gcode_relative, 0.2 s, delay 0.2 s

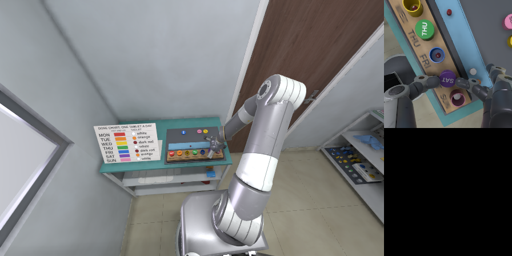R 513 -46 59, 16 19 -97, 87 -49 5, 32, tips 0 -29 158, 30 95 176, 0 26 161, -30 95 176. Base. Camera 17 147 921, 65 -6 -76, -10 -100 0

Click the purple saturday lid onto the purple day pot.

G91 G1 X0.0 Y0.3 Z-5.7 A-4.6 B2.6 C0.0 S16.9
